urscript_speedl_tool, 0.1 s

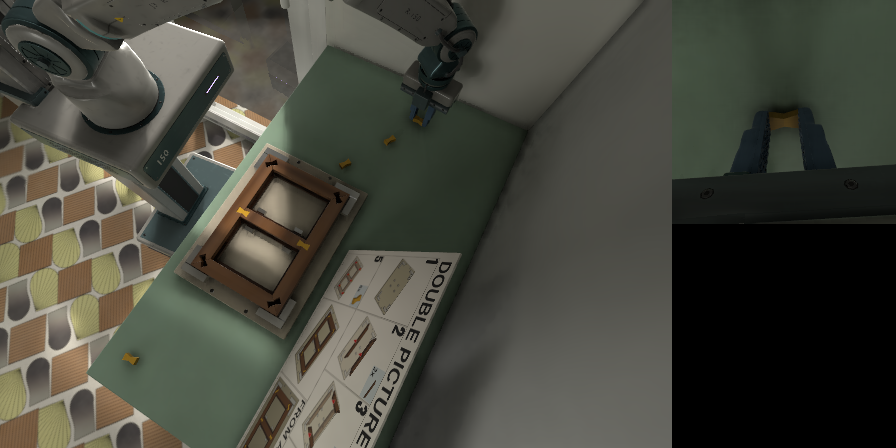R 190 662 494, 0 100 0, 81 0 -58, 23. Base. Camera 1522, -1 94 33, 100 1 0

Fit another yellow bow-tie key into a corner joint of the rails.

speedl(in_tool([-0.010, -0.001, -0.090, 0.00, 0.00, 0.00]), a=5)
rq_move(255)
set_base([0.000, 0.000, 0.00])
